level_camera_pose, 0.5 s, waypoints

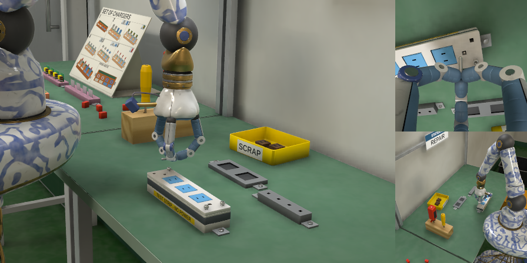R -36 396 1129, -2 100 -6, 22 6 97, 2, tips 0 -9 132, 8 4 132, -8 5 132. Base. Camera 467, 1 28 96, 100 -3 0
R491599532498600494522506597002t500500500i500500500m500500500 B500500500

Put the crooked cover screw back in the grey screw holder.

R505599528497596471570523568000t500504497i494497496m507496495
